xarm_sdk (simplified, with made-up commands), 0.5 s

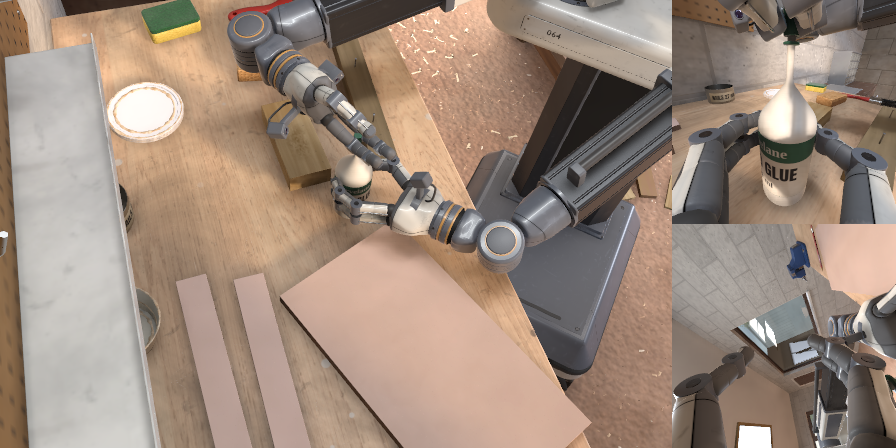R 586 -298 1103, 33 94 3, -36 15 -92, 67, tips 0 -42 146, 12 34 147, -12 50 146. L 552 -338 957, -5 -100 -8, -100 6 -2, 42, tips 0 33 145, 12 -26 146, -12 -27 146. Camera 1107 -106 1780, -49 -22 -85, -47 88 5
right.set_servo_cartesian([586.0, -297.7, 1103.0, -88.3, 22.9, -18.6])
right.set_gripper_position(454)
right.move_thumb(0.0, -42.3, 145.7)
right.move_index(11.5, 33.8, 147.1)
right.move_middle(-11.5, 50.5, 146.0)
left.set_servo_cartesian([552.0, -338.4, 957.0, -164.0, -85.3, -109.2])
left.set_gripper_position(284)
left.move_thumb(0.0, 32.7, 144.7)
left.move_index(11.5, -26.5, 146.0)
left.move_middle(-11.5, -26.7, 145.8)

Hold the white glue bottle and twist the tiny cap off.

right.set_servo_cartesian([583.9, -296.0, 1100.9, -87.8, 24.0, -16.4])
right.set_gripper_position(474)
right.move_thumb(0.0, -42.6, 145.7)
right.move_index(11.5, 50.9, 145.1)
right.move_middle(-11.5, 41.4, 149.2)
left.set_servo_cartesian([554.1, -336.6, 955.6, -162.2, -84.8, -113.2])
left.set_gripper_position(186)
left.move_thumb(0.0, -0.6, 131.9)
left.move_index(11.5, 0.0, 136.3)
left.move_middle(-11.5, -4.3, 138.9)
